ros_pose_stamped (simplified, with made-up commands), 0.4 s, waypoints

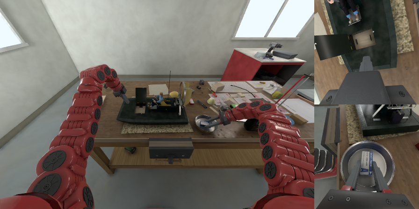R 625 -344 29, 17 66 -74, 97 -26 -1, 33. L 744 211 134, 20 -23 -95, -96 16 -24, 0. Camera 169 -1 612, 75 0 -66, 0 -100 0
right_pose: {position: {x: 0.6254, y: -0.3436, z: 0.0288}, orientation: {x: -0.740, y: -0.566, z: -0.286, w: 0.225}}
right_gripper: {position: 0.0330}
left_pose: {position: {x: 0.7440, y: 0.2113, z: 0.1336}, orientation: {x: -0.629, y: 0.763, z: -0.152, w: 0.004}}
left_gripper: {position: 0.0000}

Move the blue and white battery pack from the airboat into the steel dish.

right_pose: {position: {x: 0.6255, y: -0.3438, z: 0.0273}, orientation: {x: -0.739, y: -0.567, z: -0.289, w: 0.223}}
right_gripper: {position: 0.0538}
left_pose: {position: {x: 0.7435, y: 0.2114, z: 0.1339}, orientation: {x: -0.629, y: 0.762, z: -0.153, w: 0.003}}
